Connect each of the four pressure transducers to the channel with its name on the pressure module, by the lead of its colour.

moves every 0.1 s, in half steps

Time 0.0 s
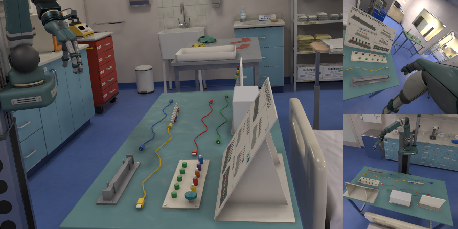C517 R422545559501600500554500416096t515488623i521606624m504606625e356467652

hold
Rm500498500
Ri498500500m500481499
Ri496500500m500456485
Ri495500500m501444462
Ri496500500m502456456
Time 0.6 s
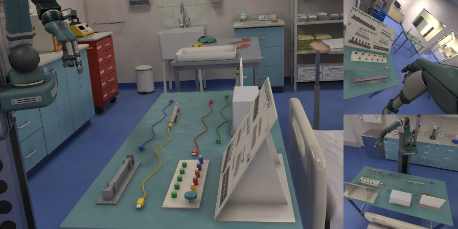C517 R422545559501600500554500416077t515488623i517605624m505555602e356467652

Rm502480467
Rm501495485
Rm501498493
Rm500500495
B503500496
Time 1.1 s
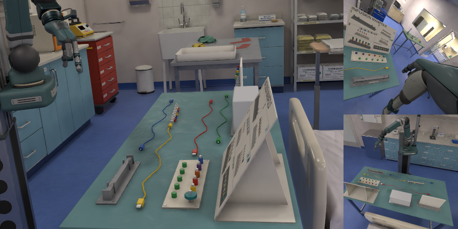C517 R422545559501600500554500416072t515488623i516605624m506543575e356467652

B511500487
B522500474
B533499460
R503502499 B542498448
B550497439
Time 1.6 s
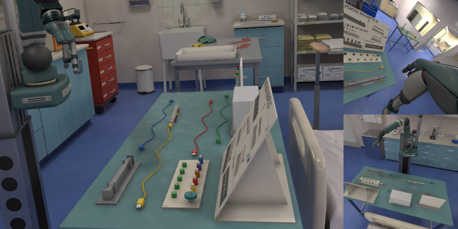C517 R423545551501600500543500410072t515488623i516605624m506544574e368467652

R499500497 B557497432
B562496427
B565495422
B566495421
B565495424
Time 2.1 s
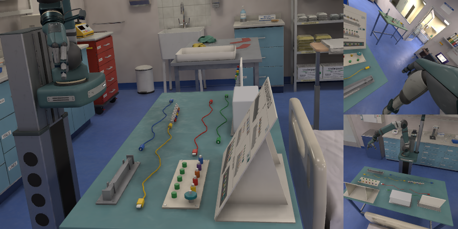C517 R423545533501600500516500401072t515488623i516605624m506544574e397467645

B561496428
B556496434
B549497442
B542498451
B532498463
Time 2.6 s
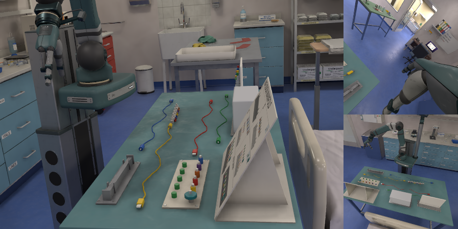C517 R420545519500600500494500400072t515488623i516605624m506544574e420467633

B521499475
R499500502 B509499489
hold
hold
hold
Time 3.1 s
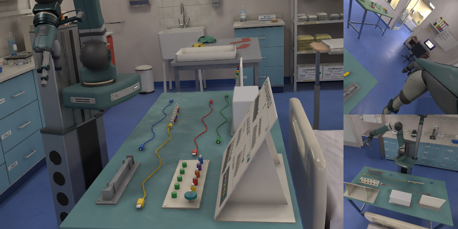C517 R419545517501600500492500400072t515488623i516605624m506544574e424467630

hold
R530510511499490502500t500509501i500486501 B500500500
R563518527498480503500t500512501i500483501
R594526538499472506500t500514501i500485501
R607532544499468506500t500512500i500487500
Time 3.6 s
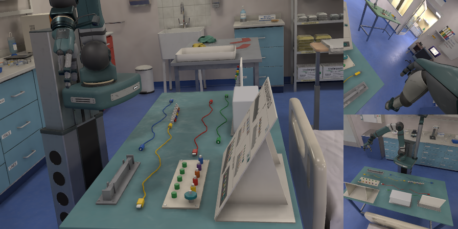C517 R433550523498600499507499400051t515501624i516589625m506544574e425467634

R615536546499464506500t500513500i500487500
R615534549497462505500t500513500i500488500
R618534553497462505500t500512500i500495500
R616534556497462505500t500511500i500495500
R615536558497462505500t500499500i500498500
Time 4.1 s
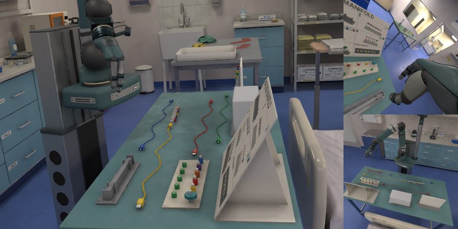C517 R457558534493600495537497407029t515516624i516576625m506544574e426466638

R615536561497460505500t500504499i500491499m500500498
R614536567495460504500t500499500i500499500m500499500
R609536571495460504500t500508499i500493499m500500499
R605538578495460504500t500503500i500502500m500500501
R602538583495458504500t500505499i500495499m500500499
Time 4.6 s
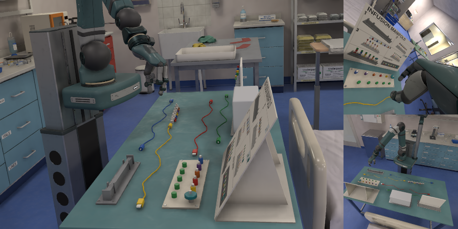C517 R486568552492599487570496429021t515521624i516570625m506544574e428466638

R597538587495458504500t500500501i500503501m500500501
R595538590495458504500
R590538594495458501500
R585540598495458501500t500499500i499501500
R580540603495458501500
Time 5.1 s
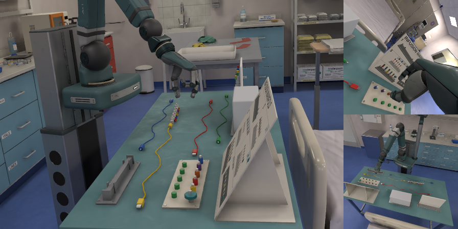C517 R508578575494597478591496460022t515521625i515573626m506543574e433467636

R577538605495458501500
R573538607493458500500
R568540611493458500500
R564538614493458500500
R561538616493458500500
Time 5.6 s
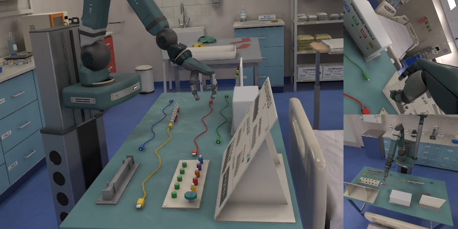C517 R523587598502596471600496492023t515521624i515573625m506543574e443468635

R554538619493458500500
R548538621494460499500
R543538622494460499500
R539538624494460499500
R534538626494460499500
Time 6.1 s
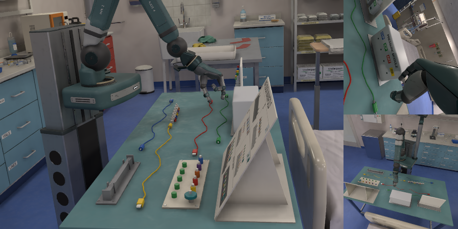C517 R536597630514593467595497532023t515521624i515573625m506543574e456472639

R528536627495460497500
R521536627493460496500
R518536628495462497500
R511536628495462497500
R507536628495462497500
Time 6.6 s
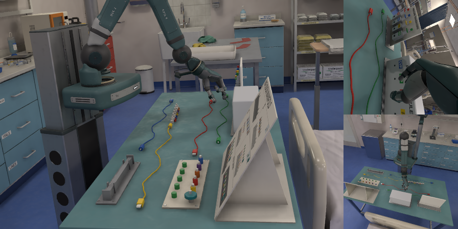C517 R541606661528591468578498562023t515521624i515573625m506543574e468478649

R501534629495462497500
R498534630495464497500
R495534628496464495500
R493534627496466495500
R493536615496468495500
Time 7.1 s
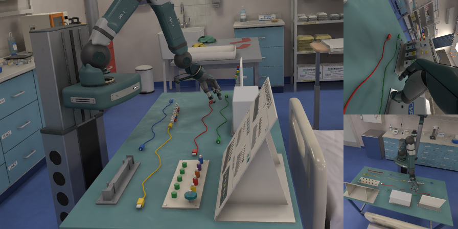C517 R541615692540588474555500583023t515521624i515573625m506543574e475485664

R494538599496474495500
R495542570499482497500
R496542542501490498500
R496530521
R497514510
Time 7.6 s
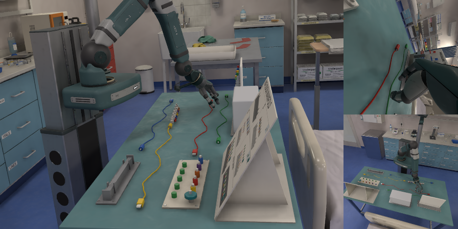C517 R541624705545587477545500589023t515521624i515573625m506543574e480494674

R497504505
R499502502
hold
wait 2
R500502500
R499508502
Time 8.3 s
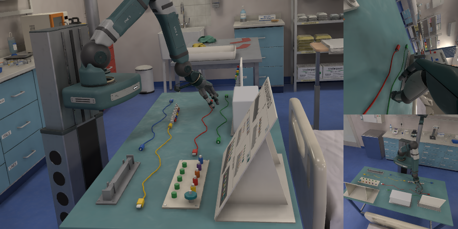C517 R540625705545587478545500589023t515521624i515573625m506543574e480495675

R497510501
R498512499
R498512499498498499500
R498512499
R497512501
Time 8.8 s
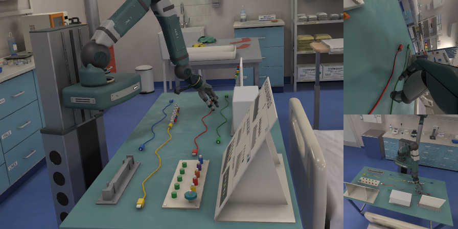C517 R540628705545586477544500590023t515521624i515573625m506543574e482497676

R497512501
R498510499
R498510499
R500510500
R500512500
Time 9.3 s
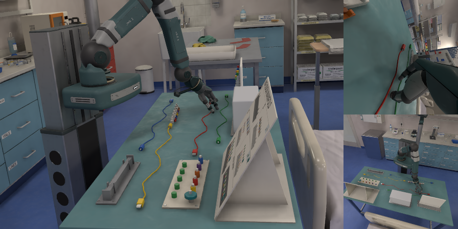C517 R540631705545586478544500590023t515520624i515572625m506543574e483499677

R500500500
hold
hold
hold
hold
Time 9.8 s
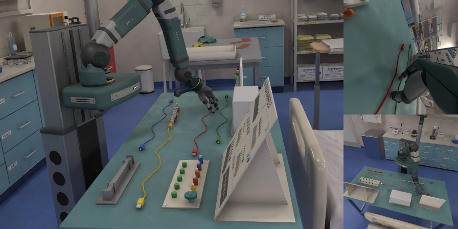C517 R540631705545586478544500590023t515520624i515573625m506543574e483499677

hold
R483502501501498503500
R465506504
R448506508502494501500t501501500
R440506510500490500500i501500500
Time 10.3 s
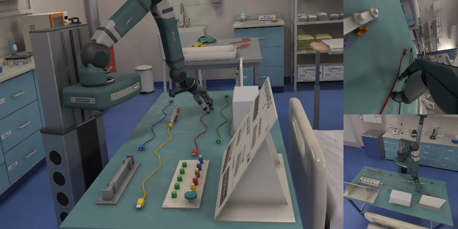C517 R532631707546587480542500591022t513521624i514573625m506544574e482498678

R434504512500490500500
R434504512499490502500t503500500
R433504513499488502500
R433504513499488502500i501499500
R439504512499488502500
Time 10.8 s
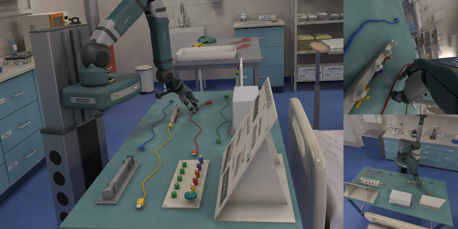C517 R516631709547587484532500595022t514521624i515573625m506544574e477496682

R450500509499490502500t503499501
R474484508i501499500
R498466511501496498500
R519464530500490493500t499500500
R533478553497484486500
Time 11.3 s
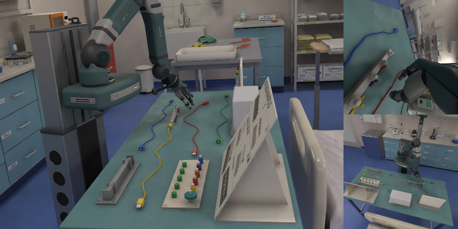C517 R514625714552585487525500597023t516520625i516573625m506544574e472492682

R545494576496478479500i499500500
R549502588496474476500
R540504576496478479500
R530504555498484485500
R515502533499492490500
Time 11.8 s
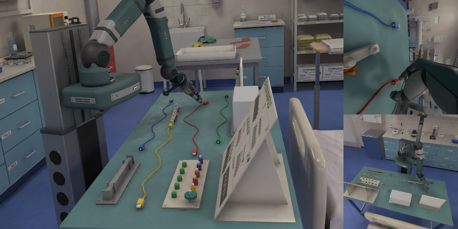C517 R526625733567574494508501600023t515521625i515573625m506544574e473498689

R505500515500496496500
R500500504
hold
hold
R500500500
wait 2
R513506513491494499500
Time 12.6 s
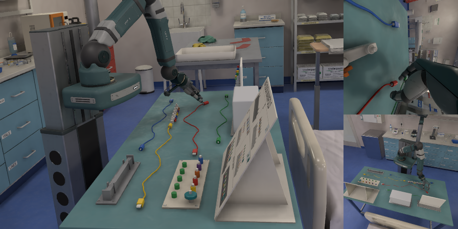C517 R526625734567574495507501600023t515521625i515573625m506544574e473499690

R526512523484490500500
R522524518487492499500
R510530506
R509524494505504499500
R515510483512512500500
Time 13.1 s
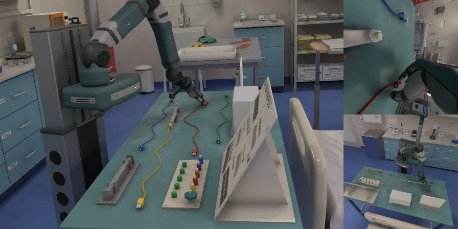C517 R530631736568573493503507600023t515521625i515573625m506544574e476504692

R523504470512514500500
R531502460510516499500
R531502460505514499500
R523502465503510499500
R515502476
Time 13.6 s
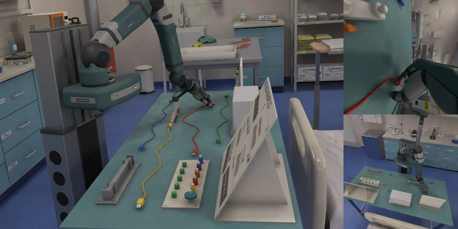C517 R537631728568573490515499599022t514521625i515573625m506544574e481505688

R508502486
hold
R501500498500500500500t502499500
hold
hold
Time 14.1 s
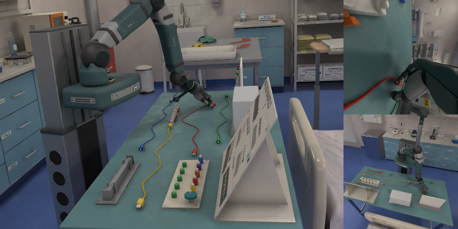C517 R538631726568573489516500599022t514521624i515573625m506544574e481505688

hold
Rt502499500
R499502502t501505500i500495500
R497502505
R495502509499498502500i500495500
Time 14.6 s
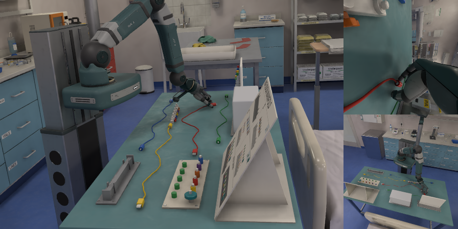C517 R538631727568573489516500599018t514524624i515570625m506543574e481506688

R495504509t501505500i500494500
R496504507t501505500i500495500
Ri501495500
Rt501505500i501494500
Rt501505500i501494500
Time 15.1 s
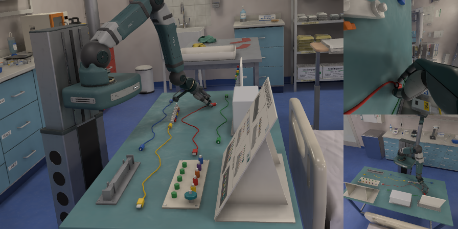C517 R537631728568573490515500599010t514530625i515565626m506543574e481506688

Rt501505500i501493500
Rt501500500i501491499
Rt501506498i502490497m500500499
R498506499t502512496i503484494m500500497
Rt502519493i503481492
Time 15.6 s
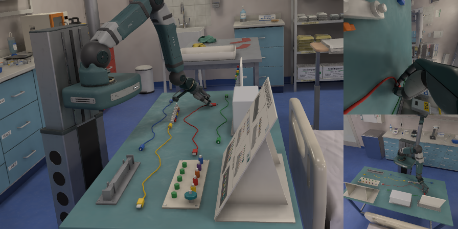C517 R537631728568573490515499599004t515533624i516560625m506544573e481506689

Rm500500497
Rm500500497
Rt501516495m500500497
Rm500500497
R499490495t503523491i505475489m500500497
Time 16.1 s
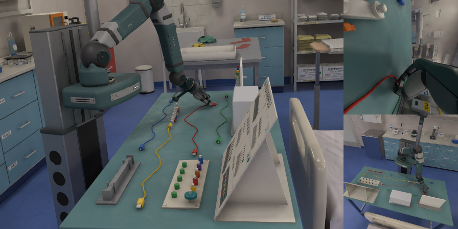C517 R537631728568573490515500599003t515534624i516560625m506544569e481506689

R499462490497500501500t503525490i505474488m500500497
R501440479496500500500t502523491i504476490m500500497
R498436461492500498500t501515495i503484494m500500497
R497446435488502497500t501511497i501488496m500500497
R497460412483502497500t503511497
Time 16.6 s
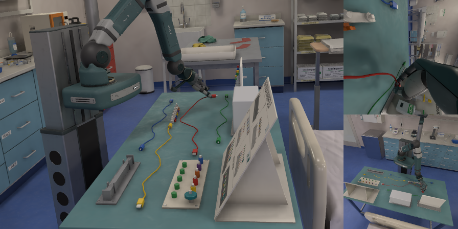C517 R536618720568572486515505599003t514534624i517559625m506544564e475494681

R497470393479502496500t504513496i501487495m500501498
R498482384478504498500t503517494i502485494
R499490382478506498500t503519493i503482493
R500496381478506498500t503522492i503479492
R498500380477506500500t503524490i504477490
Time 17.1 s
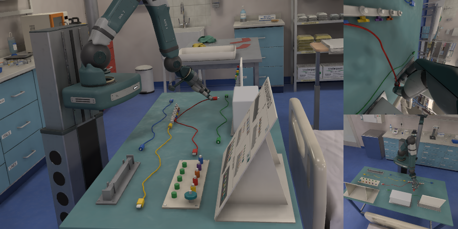C517 R535614688569565469519525595003t516534624i517559625m506545563e473485667

R499502378477508503500t504526489i504474488
R499504378477508503500t503526489
R499506378477508503500
R502510384481510505500
R510514399484510504500
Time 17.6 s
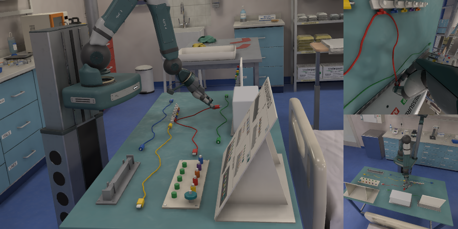C517 R535615659564560453525542587002t516535624i516559625m506545562e475483655

R519516423489508503500
R529516452493506500500
R528514473497504501500
R518508485
R509504494
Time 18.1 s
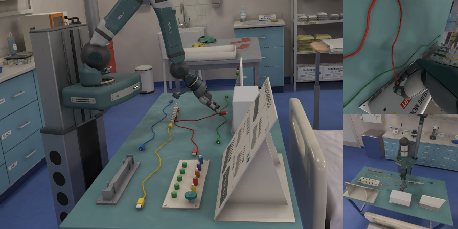C517 R540618649562558447528547584002t516535624i516559625m506545562e480486650

R504500498500500500500
hold
R500500500
hold
hold
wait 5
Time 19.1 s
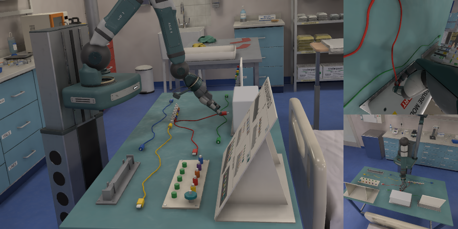C517 R540618649562558447528547584002t517535624i516559625m506545562e480487650

hold
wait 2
R501500498499498502500t500525489i505473487
R508498498491492506500
R516498496487488511500
R518500497489490510500
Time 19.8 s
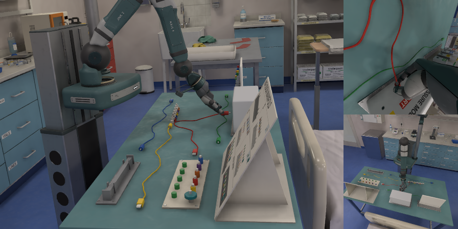C517 R542618649562558447521552583002t515535623i517559626m506545562e480486650

R516500496
R513500498
R511500497t505525490
R508500498
R510500499
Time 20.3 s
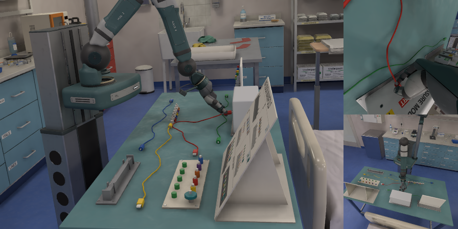C517 R545618648562558447519554582002t512535623i517559625m506545562e480487650

R509500496t507525489
R509498496
R509498496500500500500
R511498497
hold
